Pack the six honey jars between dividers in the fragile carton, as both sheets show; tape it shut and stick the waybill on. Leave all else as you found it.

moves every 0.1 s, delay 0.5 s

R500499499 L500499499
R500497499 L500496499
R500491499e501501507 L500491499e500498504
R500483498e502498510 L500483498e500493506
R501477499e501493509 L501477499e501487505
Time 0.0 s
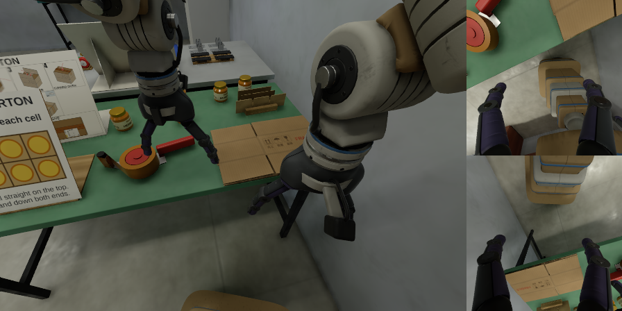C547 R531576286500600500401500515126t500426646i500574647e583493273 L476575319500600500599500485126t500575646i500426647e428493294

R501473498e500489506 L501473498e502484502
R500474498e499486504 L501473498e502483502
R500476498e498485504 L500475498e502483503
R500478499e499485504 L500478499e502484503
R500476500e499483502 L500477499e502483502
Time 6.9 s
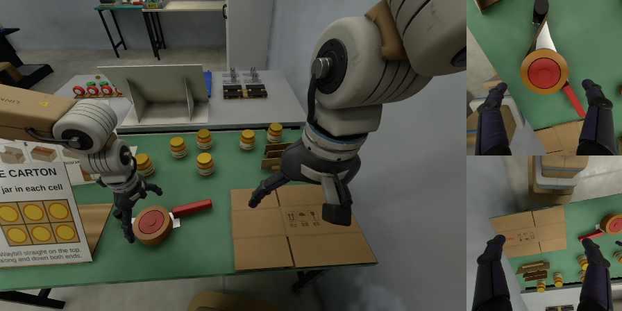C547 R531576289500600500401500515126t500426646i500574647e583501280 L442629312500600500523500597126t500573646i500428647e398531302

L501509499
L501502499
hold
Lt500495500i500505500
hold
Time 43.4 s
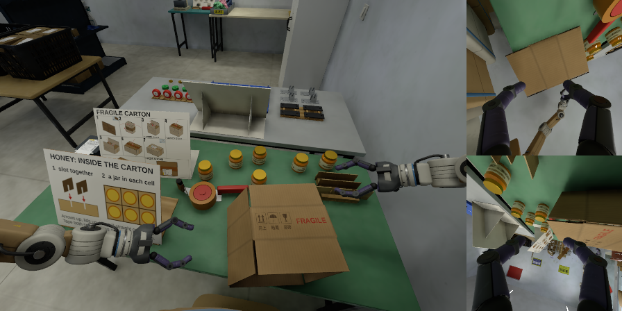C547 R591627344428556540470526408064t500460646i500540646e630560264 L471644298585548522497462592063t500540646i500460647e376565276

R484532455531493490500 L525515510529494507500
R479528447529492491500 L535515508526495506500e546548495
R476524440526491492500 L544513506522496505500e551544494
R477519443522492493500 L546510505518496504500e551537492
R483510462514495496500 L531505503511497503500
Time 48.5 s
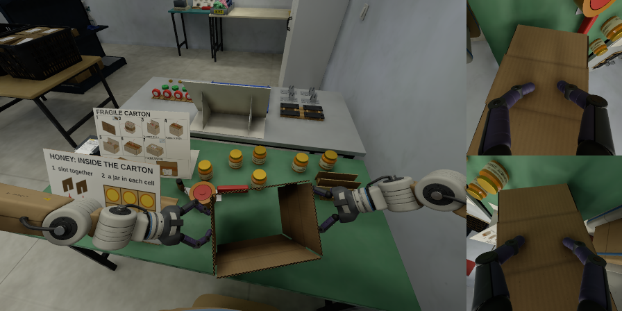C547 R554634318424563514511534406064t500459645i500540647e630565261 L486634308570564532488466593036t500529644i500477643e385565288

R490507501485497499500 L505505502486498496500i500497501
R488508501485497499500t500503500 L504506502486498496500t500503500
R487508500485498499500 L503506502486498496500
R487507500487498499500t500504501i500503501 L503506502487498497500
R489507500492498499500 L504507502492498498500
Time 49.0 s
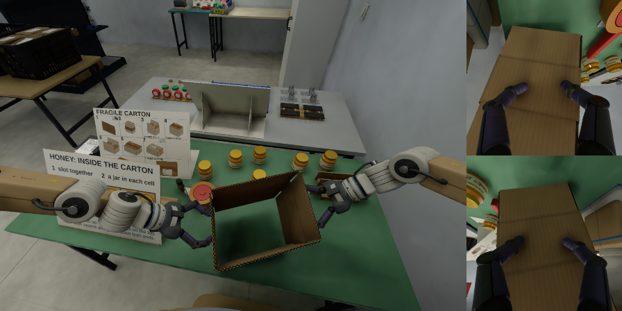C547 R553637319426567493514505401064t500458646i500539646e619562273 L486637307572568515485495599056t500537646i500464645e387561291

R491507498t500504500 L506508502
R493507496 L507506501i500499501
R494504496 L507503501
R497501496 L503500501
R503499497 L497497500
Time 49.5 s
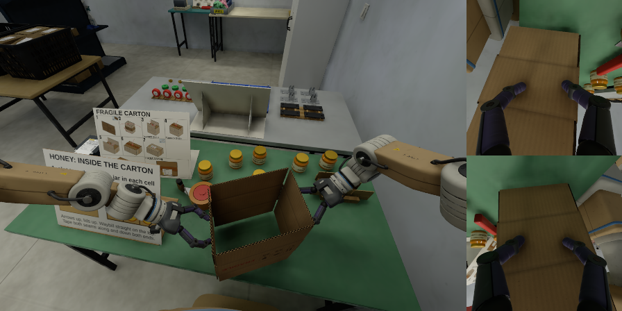C547 R552642321429566475516480403064t500459646i500539647e596563286 L485642307575567499483519597059t500537645i500461645e389561292

R512495499 L489493498
R520488501t500499500i500499500 L481489495t500502501i500500501
R521476501t500498500 L480478495t500501500
R518465500i500498499 L483467496
R514457500t500498500 L487458497e482474488
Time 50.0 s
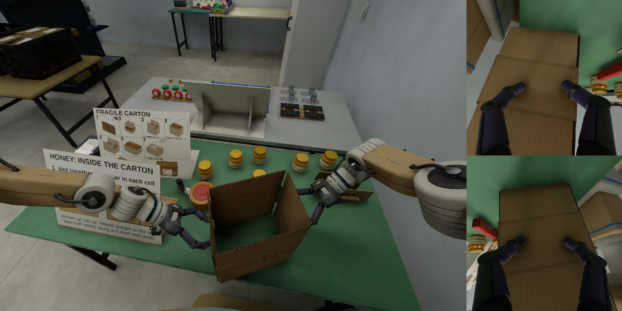C547 R552645321430566473517479404064t500461646i500541647e590566287 L484645307575566499483520596062t500538646i500460646e390563293

R511456499 L490456497499500500500e485474489
R506470498 L494471498
hold
L501498499
hold
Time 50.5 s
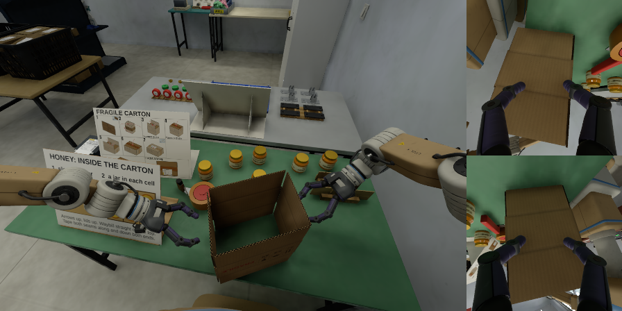C547 R560634322429566474517479404063t500460646i500540647e595560287 L476635306575566500482520596064t500540646i500460647e382557287

R500498498
hold
R506492503502502499500t500497500i500503500 L497487506503502499500t500512500i500488500
R515482512505506497500 L491468521509506499500t500526500i500476500
R514472517507508495500e511483497 L489456527514512500500t500532500i500469500
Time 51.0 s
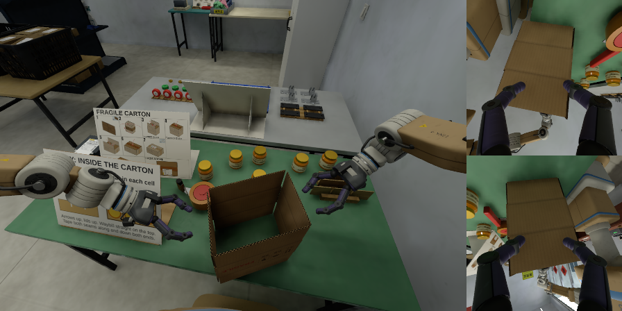C547 R563625323429566473517479404064t500459646i500540646e601551287 L473625306575566500482521596064t500540646i500460647e377550283

R505464517507507495500 L492454523519518503500t500521500i500476499
R492462511505504496500 L498462513521522506500t500508500
R482464505504501496500 L502472505521524508500t500504499
R477469500504500496500e508483495 L503480500521525509500e513479515
R473472496503498496500 L504486498521525510500t500502500
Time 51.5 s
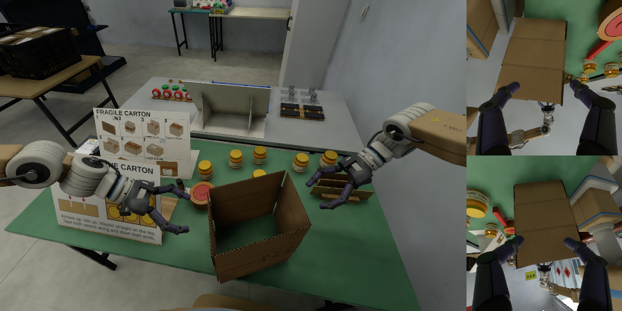C547 R566621327430569480511483402068t500457646i500542646e603548286 L471617311576565501488513598097t500558647i500444648e376548282

R472477492503498496500 L504490497520525510500
R472480491503497496500 L504493497519525510500
R472484489503497495500 L503494498520525511500t500499500
R473488488503497495500 L503495499519525510500
R473492487503497495500 L504494500519526510500
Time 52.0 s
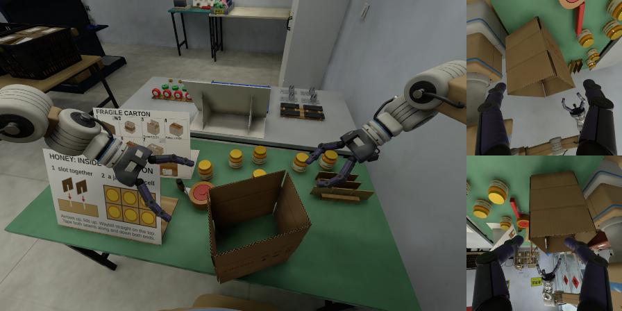C547 R559603332435575490506492401069t500457646i500542646e609538284 L470602316567574497529478593126t500575646i500426646e378537285

R473497488503496494500 L504493501519526509500
R474507490503497493500 L505491505519526508500e517480509
R474519493504499492500 L506487509518526506500
R479521495504500493500 L505487509514521504500
R490511497 L503492504507510501500
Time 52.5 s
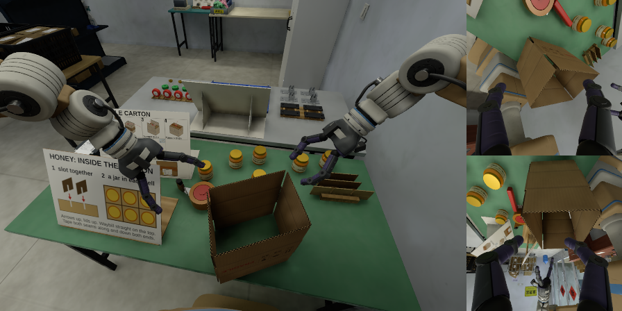C547 R545596328443581491510496401069t500457646i500542646e609534283 L471600316551586498570459559126t500574646i500426646e386529292

L501497500502503500500
hold
hold
hold
B500499501
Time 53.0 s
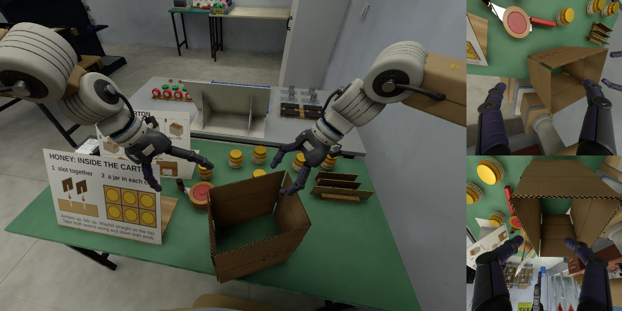C547 R533602325453588494513501401069t500457646i500542646e602535287 L473595320542591505590458512126t500574646i500426646e393520296

B500492506
B499478514
B499463523
L506497497 B500451530
B500444534
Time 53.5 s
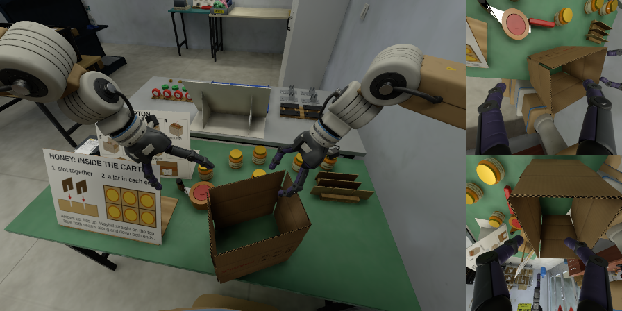C547 R533603324453588495513501401069t500457646i500542646e601535287 L473595320542590505590457511126t500574646i500426646e393520296

B500441536
B500446533
B500454529
B499467521
L498499499 B499483510
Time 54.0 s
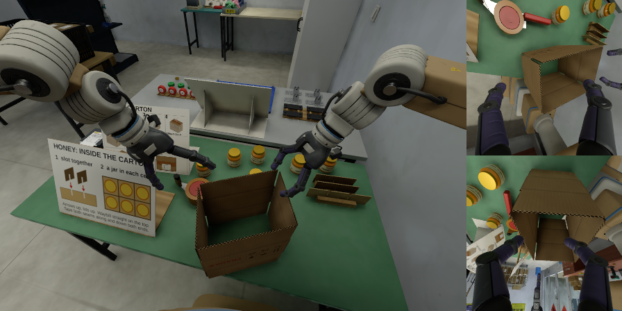C547 R534602324453588495513501401069t500457646i500542646e601536286 L474595320542590505590457511126t500574646i500426646e393520299

hold
hold
hold
hold
hold
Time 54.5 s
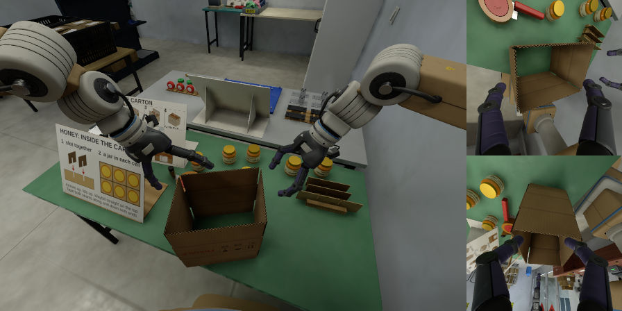C547 R533603325453588495513501401069t500457646i500542646e600535287 L472595320542591505590458511126t500574646i500426646e392520296

hold
hold
hold
R499499499 L499499500
R499500500499501500500 L498499502
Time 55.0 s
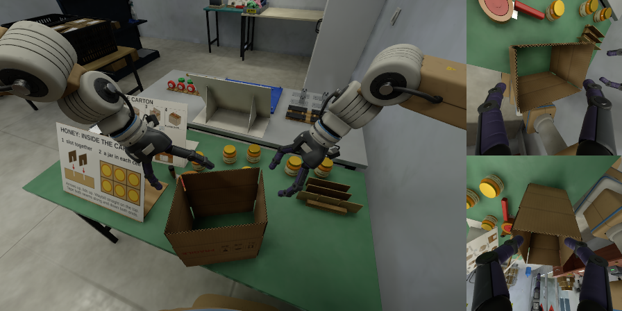C547 R533603324453588495513501401069t500457646i500542646e601535287 L473595320542590505590457511126t500574646i500426646e394520296

hold
hold
hold
hold
hold
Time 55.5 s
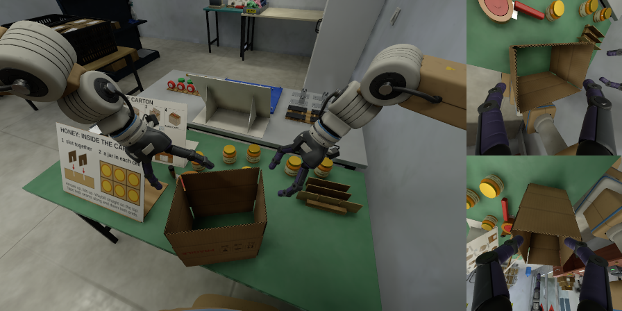C547 R533603325453588495513501401069t500457646i500542646e601535287 L473595320542590505590457511126t500574646i500426646e394520296

hold
R501498498
hold
L502498498
R501499498
hold
R499507498 L502506499
R496520498 L504520499501500501500
R494531498501500500500 L506531500
R494535498 L507534500
R488528497 L513527500
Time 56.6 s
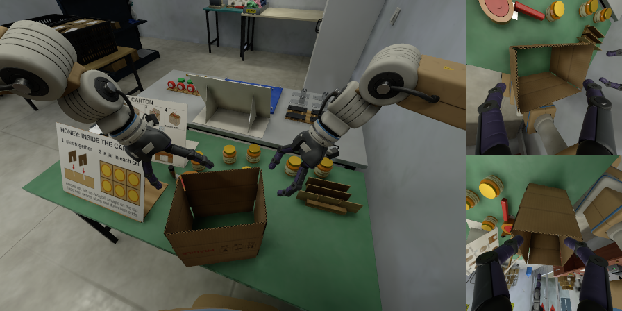C547 R533603325453588494512500401069t500457646i500542646e601535287 L473595321542590505590457511126t500574646i500426646e394520296

R479514496 L522514500
R474505495 L528505501
R473505494 L529504501
R476510495 L527507502500500500500i500505502
R479515496 L527513502500500502500i500510504e531503513
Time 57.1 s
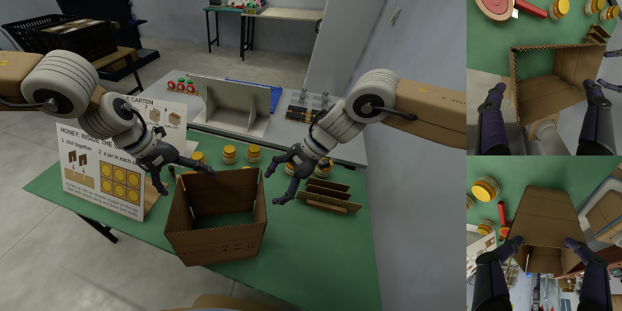C547 R531614325454588494512500401069t500457646i500542646e599542288 L475606321541591505590458511126t500574646i500426646e396526300

R485519496t500501500 L526520502500500506500i500512505
R493522497 L526526502499500512500i500513506
R500521498 L525531502499500516500i500514506
R505518498t500501500 L523532501499500518500i500514506
R507514498 L518530500499500517500i500515506
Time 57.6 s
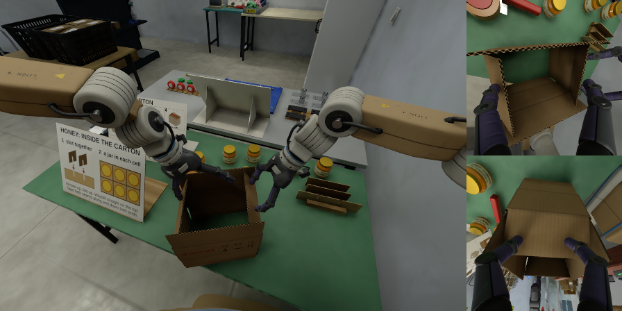C547 R519620323454588495512501401070t500456646i500542646e591547291 L486612323540591505591460511126t500574646i500418643e409529307

R505509498i500500501 L513526499499500515500i500514505
R509490499 L507518499500500510500i500512504
R518463501 L502508499
R523444501
R525438499 Li500504501
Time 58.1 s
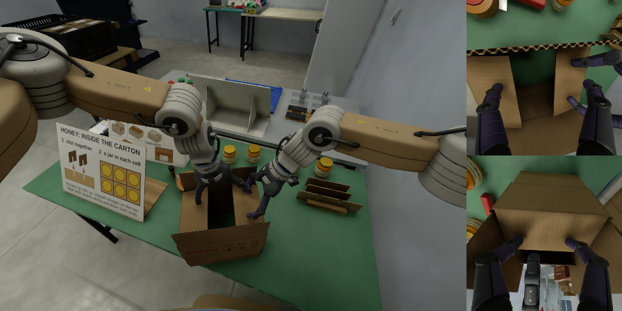C547 R515630323453588494512500401070t500457646i500543646e586552291 L498626324518598502598482512126t500574646i500422645e438531313

R518450484 Li500502501
R506470460 Li500501500
R495487441 Li500501500
R490494432e518506493 Li500499499
R488497432e510503496
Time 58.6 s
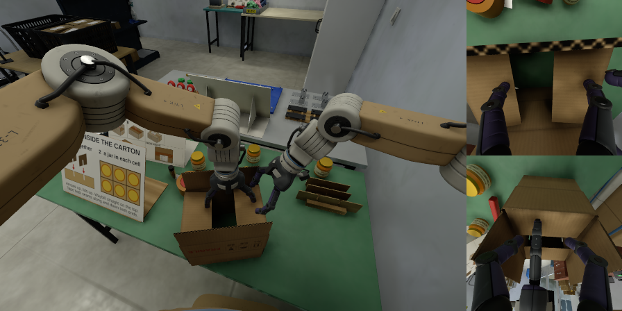C547 R522619324453588495512501401070t500457646i500543647e593546290 L501633325503600501599497512126t500575646i500432649e454535311

R487498431 Li500498499
R490508445 Li500497499
R493525468 Lt500501500i500496499
R496529487 Li500496499
R499518495 Li500496499
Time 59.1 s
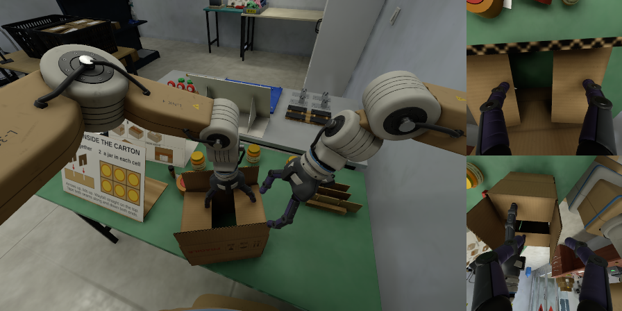C547 R524606304454588496512502401070t500457646i500543647e606542286 L501633325504600501599496512126t500574646i500431648e453535311

Lt500502500i500496499
L499502498
Lt500502499
hold
hold
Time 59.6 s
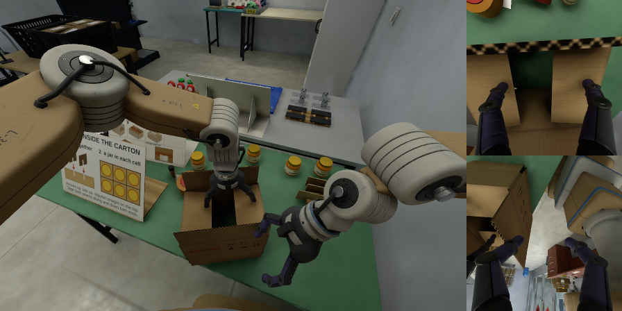C547 R520613282453588495512501401070t500457646i500543647e605549286 L501633325504600501599496512126t500574646i500428647e453535311

R499499500
Lt500502499
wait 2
R502499516500499500500
R503500533
R502503540
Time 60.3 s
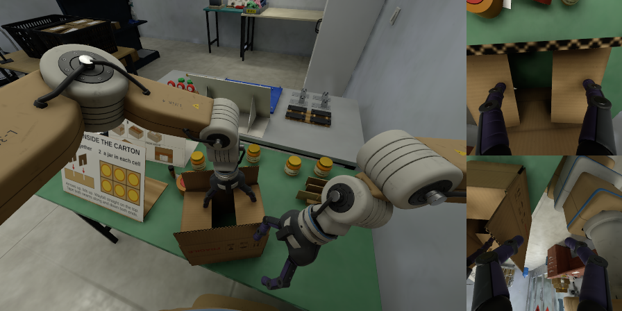C547 R520615281453588495512501401070t500457646i500543647e605550285 L501633325504600501599496512126t500574646i500425647e453535311

R499507537t500498500 Li500500499
R497513531 Lt500499500
R496520525t500492501 Lt500498501
R497525517t500491501 Lt500497502i500502501
R498527508t500490501 Lt500496502
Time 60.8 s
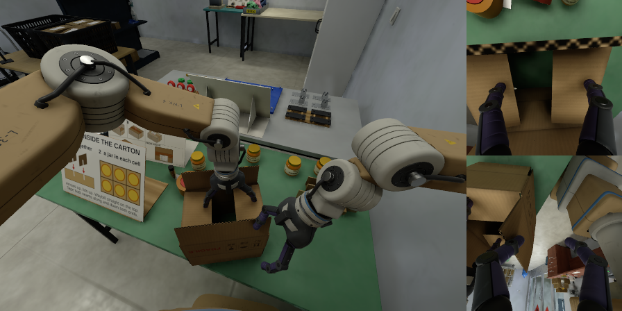C547 R520615290453588494513500401067t500459646i500543647e605550285 L501633325504600502599496512126t500576645i500425647e453535311

R499527500t500491501 Lt500495502
R500523495t500492501 L498498498t500495502i500503501
R500514494t500495500 L495479500499500502500t500495502
L492458503t500495503i500504502
Rt500499500 L491444505t500499501i500502501
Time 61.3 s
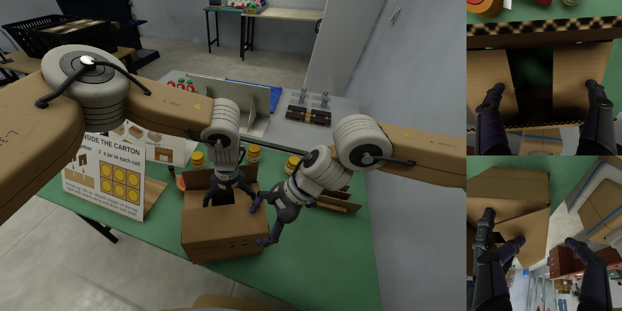C547 R519623303453588494514500401067t500459646i500543647e601553287 L501633325504600502599496512126t500578645i500424645e453535311

Rt500501500 L490444507t500501499i500499500
Rt500502500 L486456517t500502499
L481471528499499501500
Rt500503501 L476484540499499502500
Rt500503501 L475495543500500503500
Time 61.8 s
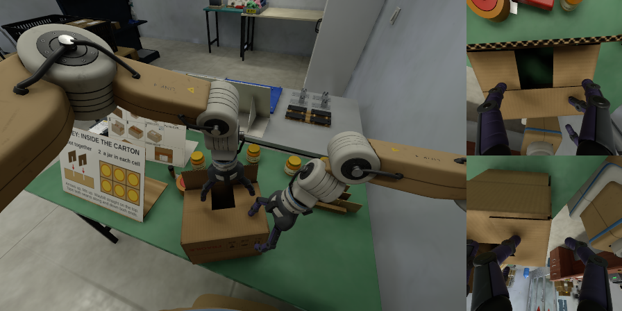C547 R519630303453588495513502401075t500452646i500543647e600558286 L500622326503600501599497512126t500573647i500427647e452530311

Rt500504501 L481513531
R500503497 L489528512
Rt500503500 L497525488
Rt500503500 L501512472
L503506465
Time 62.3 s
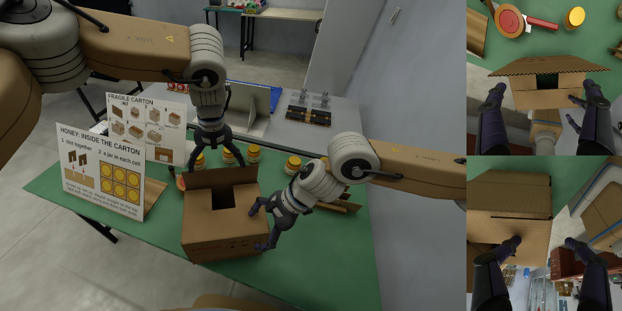C547 R519630303453588496513502401073t500454646i500543647e601558286 L491606340501600500599499513126t500575646i500426647e447518309

L503508466
L503514469
Rt500496501 L503520473t500499500
Rt500494501 L502525480
Rt500492501 L501529488
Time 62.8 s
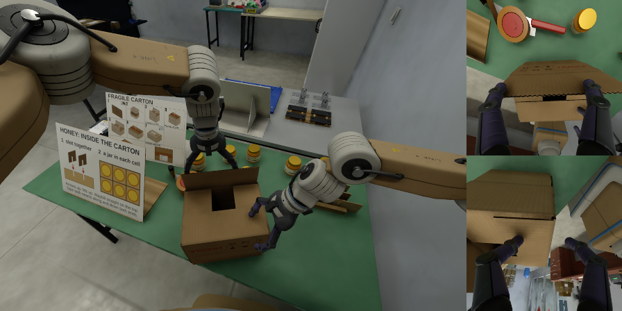C547 R519630303453588496513502401069t500458646i500543647e601558285 L488615339500600501599500513126t500575646i500426647e446524310

Rt500492501 L499527496t500497501i500502501
R501500497t500494501 L498520502t500496501i500503501
R505487495 L493498505e499497500
R510471492t500499500 L488475507t500496502i500504502e492480498
R512461491t500501500 L486462506t500496502
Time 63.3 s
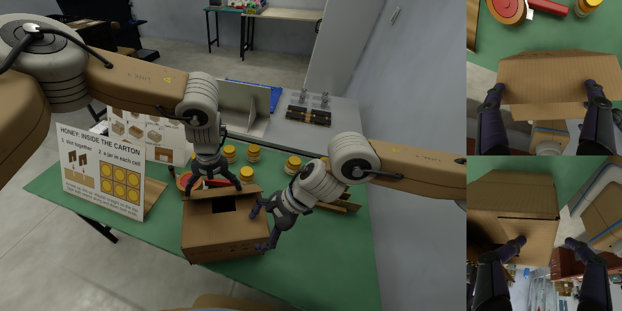C547 R519630303453588496513502401066t500461646i500543647e601558286 L489623327500600501599500513126t500577645i500424646e443527312

R513458490 L486459505
R512458491t500502500 L487459505i500499500
R511462492 L487462505t500502499i500499499
R507475494t500502500 L492475503i500499499
L497490500
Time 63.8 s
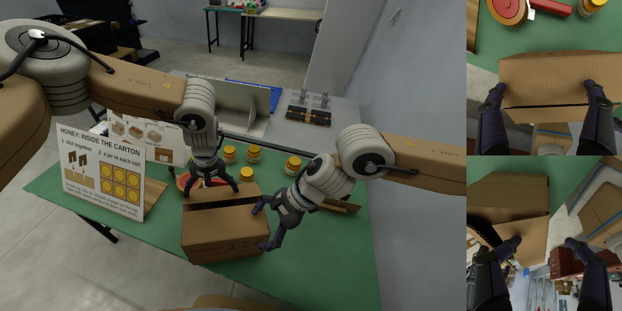C547 R522624301453588495513501401073t500453647i500543647e603555285 L486623329500600501599500513126t500574646i500427647e442529312

R500497499 L499498499
hold
hold
hold
L499499498
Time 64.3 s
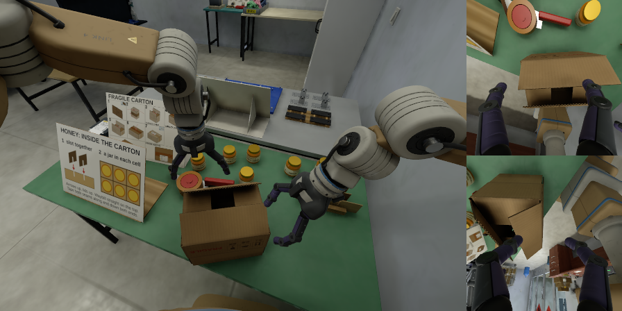C547 R527607298453588495513501401071t500455647i500543647e610544283 L481607332500600501599500513126t500574646i500427647e435517309

R499499498 L498500498
hold
L499499499
R500499498
hold
R502496503504494499500t500488500i500513500 L496494499
R506491512511483496500t500476500i500525500e494483504 L490487499500499499500
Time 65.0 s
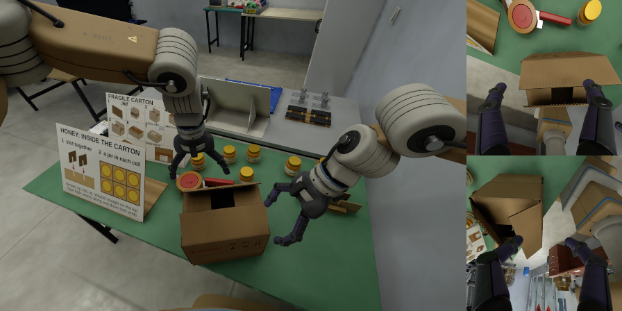C547 R527607298453588494513500401071t500456647i500543647e609544283 L481607331500600501599500513126t500574646i500426647e435516309

R509488517515475494500t500474500i500525500e489475504 L485482499500498499500
R509488517515472492500t500485500i500518499e487472505 L484482499
R511489517513470491500t500493499e484469505 L486483499499499499500
R514491516511470490500t500497499e482470504 L488485497
R515492515509469490500e478468503 L489487497
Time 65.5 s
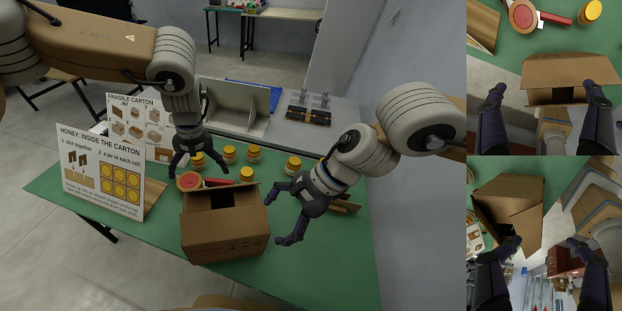C547 R528606299455589495519504402083t500450647i500549647e609543283 L479605332500600501599500513126t500574646i500426647e435516309

R517495514507469489500t500500499e476469502 L489491496e495492495
R519496514505470489500t500501500e475475502 L490492497500500501500e497491495
R520498515504471490500e476482502 L491494497e498492496
R521500517504471491500 L492496497e498495497
R520501518504472493500 L492497497500501501500
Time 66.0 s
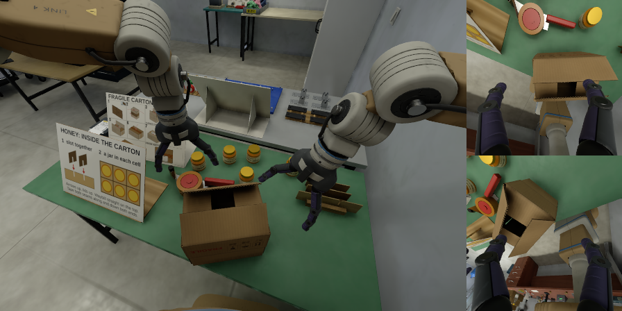C547 R535601309470595496567518428126t500427646i500572647e603529285 L473597331501600500599499515126t500574646i500426647e427511306

R520501520504472494500 L491497496
R520502521504471495500 L490496496500501501500
R520503523505470496500 L490495496
R520504524505470497500 L490495496
R521504526506469498500 L490494496
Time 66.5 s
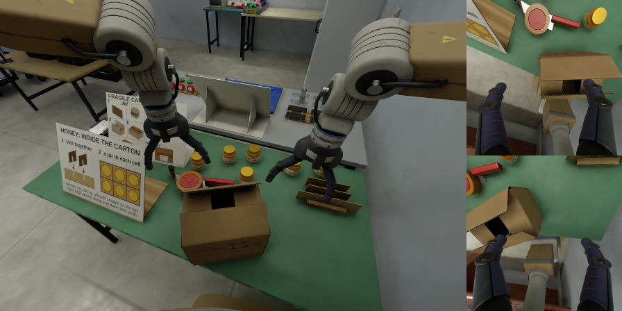C547 R545601318490599494596508474126t500428646i500572647e592517286 L468595330500600500599500515126t500574646i500426647e423507303

R520504526507469499500 L490494496
R516503520506475499500 L492495496500501500500
R509501510504487499500 L496496497
hold
R500498498501500500500
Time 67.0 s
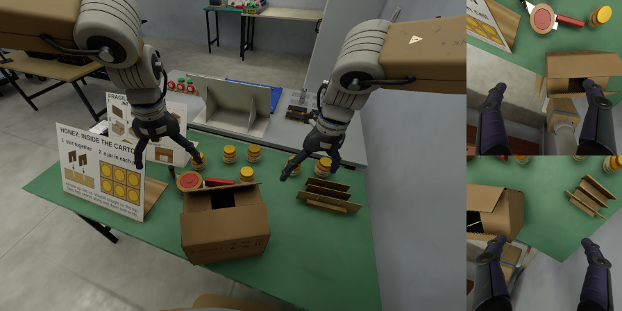C547 R556603330499600498596501526126t500428646i500572647e584514287 L463593329500600500599500514126t500574646i500426647e419506302

hold
hold
hold
R501500498 L501499499
hold
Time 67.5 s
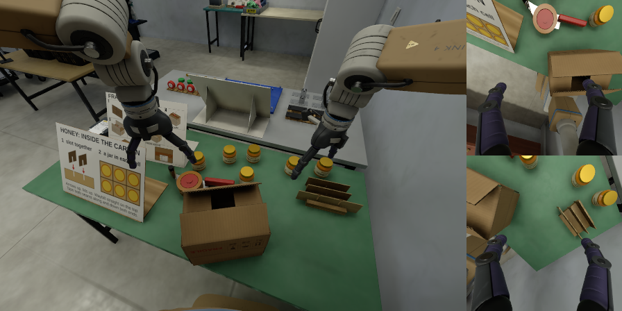C547 R561604338500600504585498552126t500428646i500572647e584515287 L460592328500600500599500513126t500574646i500426647e416505300

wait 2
B501502503
B504511511
B509523522
B514536534
B517547544
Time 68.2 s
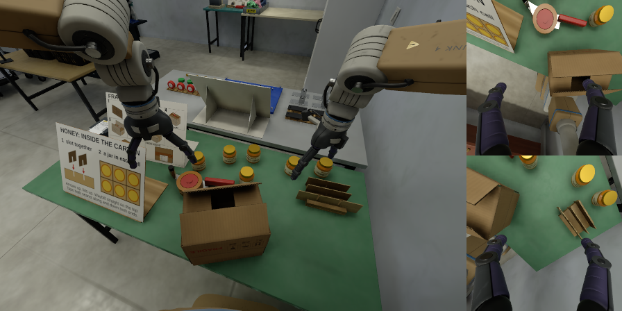C547 R561604338500600504585498552126t500428646i500572647e584515287 L460592328500600500599500513126t500574646i500426647e416505300

B520555551
B521560556
L502497497501500500500 B522563559
R501498496 B521561558
B520557555
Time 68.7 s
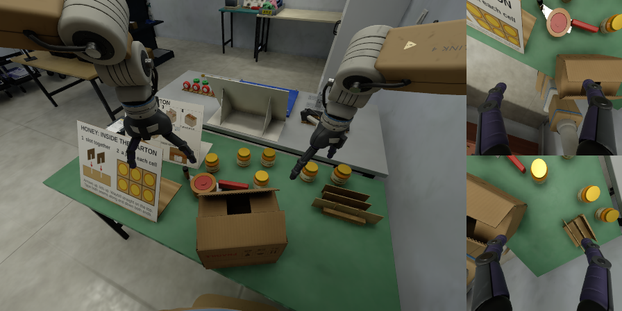C547 R560604338500600504585498552126t500428646i500572647e585515285 L459592329499600500599501513126t500574646i500426647e418505301

B518550547
B515541539
B511529528
B506517516
L503498497
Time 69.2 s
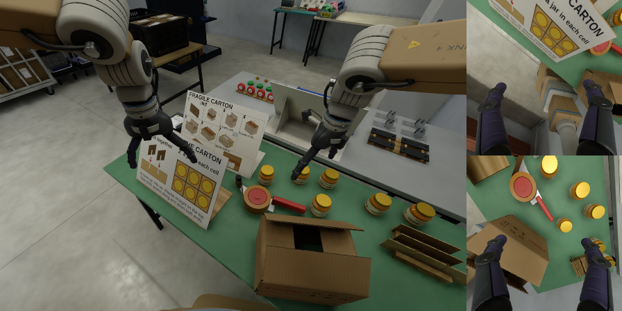C547 R561604337500600504585498552126t500428646i500572647e588514283 L460592328500600501599500513126t500574646i500426647e421505300

hold
hold
hold
hold
hold
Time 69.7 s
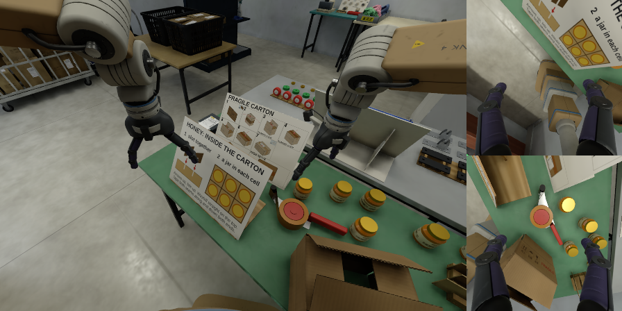C547 R562604337500600504585497552126t500428646i500572647e587514285 L461592328500600501599500513126t500574646i500426647e418504299

hold
hold
hold
hold
hold
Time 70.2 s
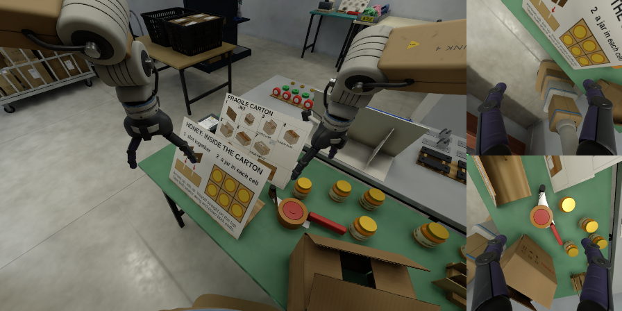C547 R561604338500600504585498552126t500428646i500572647e584515286 L460592328500600500599500513126t500574646i500426647e416505300

R500502498e497505501 L500502498e501507503
R500507498e497510501 L500507498e500516504
R501514498e497516501 L500514499e500524505
R501519498e498521501 L501519499e500529505
R501524498e498525502 L501523498e500532506
R501527498e498528503 L501527498e500534507
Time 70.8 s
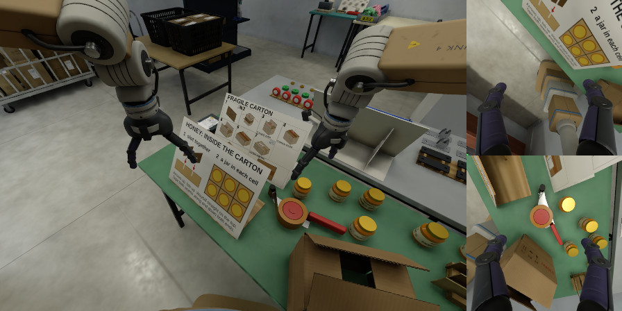C547 R561604338500600504585498552126t500428646i500572647e584515287 L460592328500600501599500513126t500574646i500426647e416505300

R500523499e498525503 L500523499e501530505
R500521498e498524502 L500522498e501528504
R500520498e498523501 L500520498e501527503
R501521498e498524502 L501521498e501528503
R501521498e498524502 L501520499e501528504
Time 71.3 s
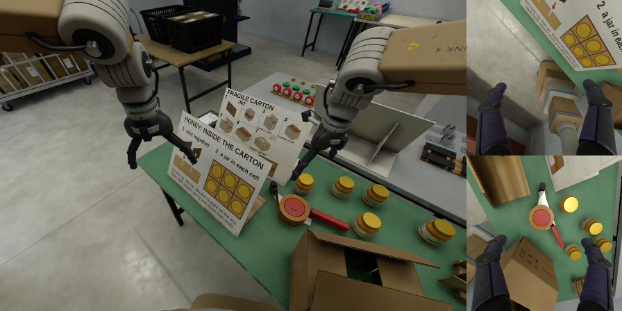C547 R561605337500600504586498552126t500428646i500572647e584514287 L460592328500600500599500513126t500574646i500426647e415509302

R501521498e498524502 L500521499e501527504
R500520499e498523502 L501520499e501526503
R500520499e498524502 L500520498e502526503
R500521498e498524502 L500521498e501526503
R501521498e499524502 L501521498e502525503
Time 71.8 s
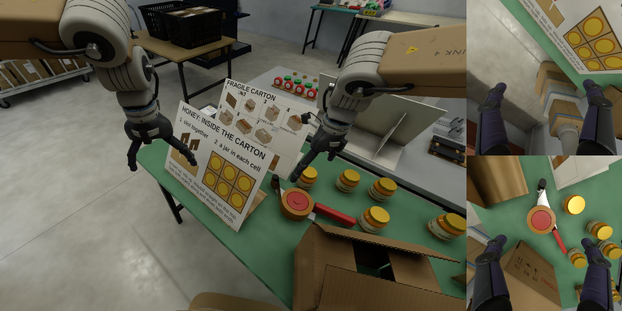C547 R561606337500600504585498552126t500428646i500572647e584516286 L460593328500600501599500513126t500574646i500426647e414513303

R501522498e499525502 L501522498e502524503
R501520499e499523502 L501520499e502522502
R501519499e499523502 L500520499e501522502
R501516498e499521501 L500516498e501520501
R500512498e499517501 L500511498e501516500
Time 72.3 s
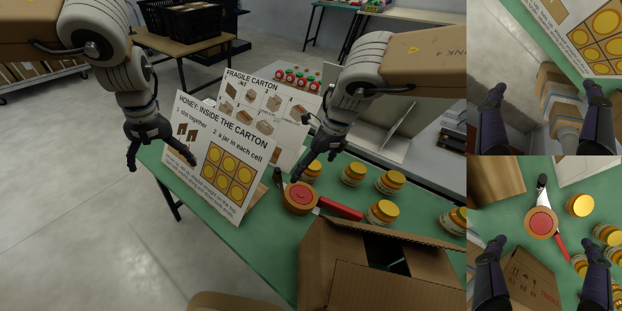C547 R561606336500600504585498552126t500428646i500572647e584514286 L460593327500600501599500513126t500574646i500426647e413514304

R500505498 L500504499
hold
hold
hold
L501500498
